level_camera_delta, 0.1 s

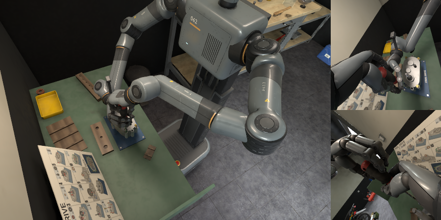R -78 723 451, 93 -1 -37, -37 1 -93, 3, tips 17 37 123, 24 57 125, 6 57 125, -14 57 121. L -103 671 460, 1 100 0, 93 -1 -37, 44, tips 17 -17 124, 26 -77 124, 6 -77 125, -13 -40 67. Base. Camera 1807, 8 82 57, 99 -10 0

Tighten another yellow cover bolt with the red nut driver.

R500500500500500500499t500501500i500500500m500500500r500500500 L499500501500465501501t500500500i500500500m500500500r500500500 B500500500
